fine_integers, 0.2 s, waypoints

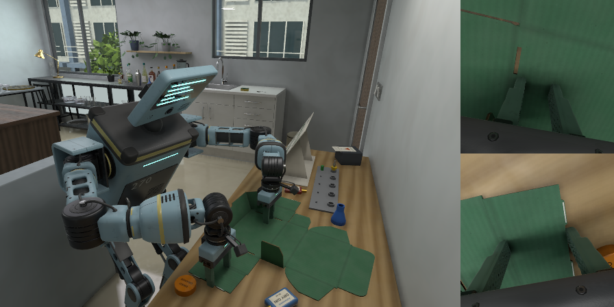R 597 -170 15, -1 6 -100, 8 -100 -6, 71. L 572 156 15, 1 0 -100, 7 -100 0, 30. Base. Camera 992 -672 614, -55 76 -35, 80 59 2
59717,-16972,1479,-30784,-1219,58,7093,57238,15624,1488,-31389,-1074,-89,2983,0,0,0

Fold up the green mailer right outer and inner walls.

59718,-16485,2177,-30589,-1283,124,7001,57334,15626,699,-31397,-1056,-85,2983,4,18,1
